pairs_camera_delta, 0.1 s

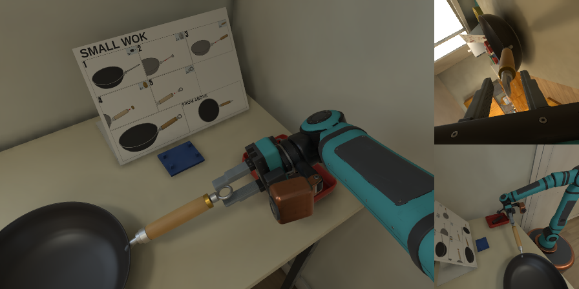R 14 91 610, -88 48 -1, 37 70 61, 42. Camera 657, 3 -67 -74

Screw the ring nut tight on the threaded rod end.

position x=+0 y=+1 z=-1 rotation rx=+0.1 ry=-0.1 rz=-0.3 grip=+4
